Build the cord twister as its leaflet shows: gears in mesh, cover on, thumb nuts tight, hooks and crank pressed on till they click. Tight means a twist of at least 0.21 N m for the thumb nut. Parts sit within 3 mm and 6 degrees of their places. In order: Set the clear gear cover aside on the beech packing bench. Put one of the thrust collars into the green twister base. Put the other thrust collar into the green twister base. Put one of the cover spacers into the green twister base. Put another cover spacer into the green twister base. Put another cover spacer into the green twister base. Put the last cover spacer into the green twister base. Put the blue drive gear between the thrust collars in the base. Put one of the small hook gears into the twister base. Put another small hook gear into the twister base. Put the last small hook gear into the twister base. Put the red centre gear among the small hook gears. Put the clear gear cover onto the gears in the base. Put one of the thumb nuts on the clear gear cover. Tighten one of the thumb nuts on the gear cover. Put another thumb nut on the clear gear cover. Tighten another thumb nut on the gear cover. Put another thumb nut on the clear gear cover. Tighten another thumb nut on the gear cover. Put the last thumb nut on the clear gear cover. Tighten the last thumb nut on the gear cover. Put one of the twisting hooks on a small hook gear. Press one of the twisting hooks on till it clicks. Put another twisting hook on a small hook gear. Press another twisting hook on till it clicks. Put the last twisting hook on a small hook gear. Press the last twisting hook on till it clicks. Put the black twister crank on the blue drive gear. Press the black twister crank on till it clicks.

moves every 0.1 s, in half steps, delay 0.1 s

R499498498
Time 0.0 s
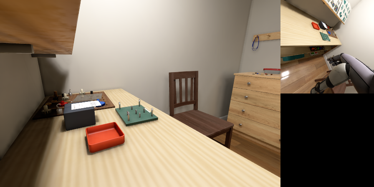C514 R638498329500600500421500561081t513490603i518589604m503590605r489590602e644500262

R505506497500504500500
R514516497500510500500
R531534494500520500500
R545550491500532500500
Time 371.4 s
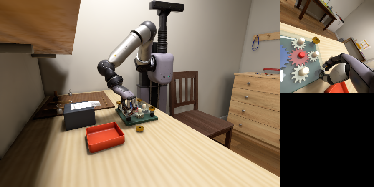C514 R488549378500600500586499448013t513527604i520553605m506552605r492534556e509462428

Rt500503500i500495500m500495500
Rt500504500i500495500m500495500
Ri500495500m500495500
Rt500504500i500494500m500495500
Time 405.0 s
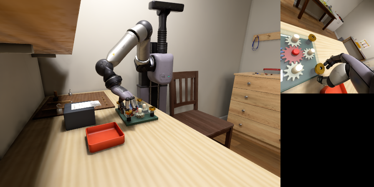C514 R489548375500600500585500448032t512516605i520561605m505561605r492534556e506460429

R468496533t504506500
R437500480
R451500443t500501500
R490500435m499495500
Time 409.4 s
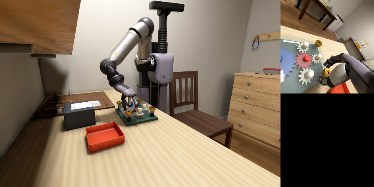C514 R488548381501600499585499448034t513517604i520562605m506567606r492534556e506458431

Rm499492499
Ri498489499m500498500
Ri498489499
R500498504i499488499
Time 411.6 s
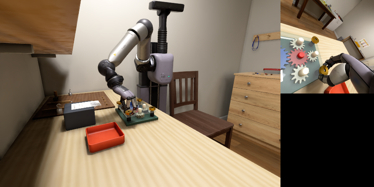C514 R488549378500600500583500444023t513523604i520558605m505558604r492534552e505459430

R501498502500586500500r500500498
R500500500500594500500t504518495r500500498
R499500498500596500500t507520493i498489497m500491497r500500498
R497498499501596502500t508523492i498488496m500490497r500500498
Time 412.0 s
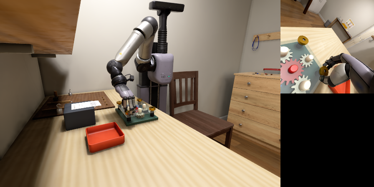C514 R488549378501600500548500412021t508522604i521556605m505557604r492534550e512456434

R498498501501596502500t510526490i497486496m500489496r500501498
R502498504500580500500i497485495m500491497
R504498503498552501500m500493497
Rt512523491i498484494r499501499
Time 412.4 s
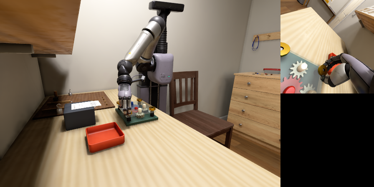C514 R487549377500600500500500400017t507525603i520557605m505553603r492535548e522454438

R508498502500508500500
Rt513522491i497483494r500501499
hold
Rt511517494i497487496m500497499
Rt504506499i500495499m500499500
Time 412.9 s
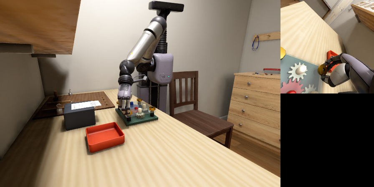C514 R487549378500600500493500400016t507526603i520557605m505552603r492536547e524454439

Rt500499500i501500500m500501500
Rt500498500i501502500m500502500
Rt501497500i500503500m500503500r499500500
Rt501496500i500504500m500504500
Rt505492501i499505500m501507501r500499504
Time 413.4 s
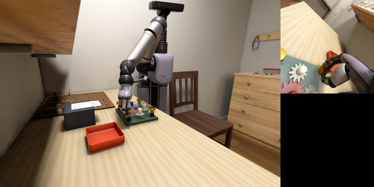C514 R487549378500600500493500400022t505523603i521560605m504555603r491536547e524454439

Rt507492501i499502500m501508501r501497505
Rt505495501m501506501r501498506
Rt503499501m500502501r500499505
R501498502500492500500
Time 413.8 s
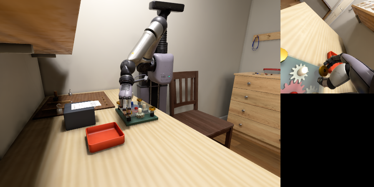C514 R488549378500600500494500400036t511515604i520564605m505564605r492533552e524454439

R503498501500454500500
R502498499500412500500m500499500r500500501
R500500500500380500500
R499500503500372500500
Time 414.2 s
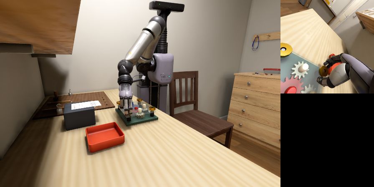C514 R488549377500600500515500401035t512516604i520563605m505563605r491533555e520454438

R498498505500404500500
hold
hold
R501498502500494500500t500504500i500495500m500496500
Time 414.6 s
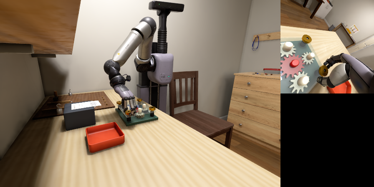C514 R488549377500600500566500425035t512516605i520563605m505563605r492533555e510457433

Rt500505500m500495500
Rt500505500i500494500m500495500
Rt500504500i499499500m500495500
Rt500504500m500497500
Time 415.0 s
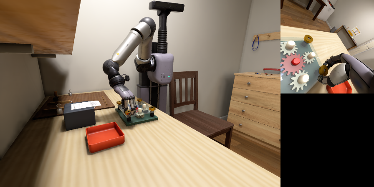C514 R488549377500600500568500427026t513520605i521559606m505559605r492533555e509457432

Rt500505499i499495499m500498499
Rt501515496i499489498m500493497r500501498
Rt502525491i498485496m500488495r500500497
R501498502500504500500t503526489i498484495m499487494
R501498502500530500500t503527489i498483495m499486495r500500498
R503498501500558500500r500500498
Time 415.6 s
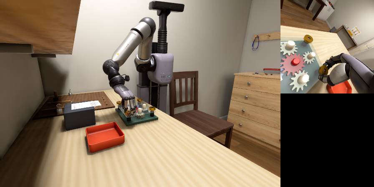C514 R488549377500600500568500426022t513523604i520558606m505557605r492534553e509457432

R503498501500580500500m500487495r500500498
R501498502500592500500i497485495r500500498
R498498501498596501500
R499498503498592501500t510527489r500501498
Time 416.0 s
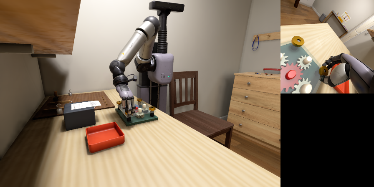C514 R488549377500600500536500407020t507523604i521556605m505556605r492534550e516455436

R503498505500566500500
Rt514526490i497485495m500490496r500501498
hold
R506496503t515524491i496483494m500493497r500501499
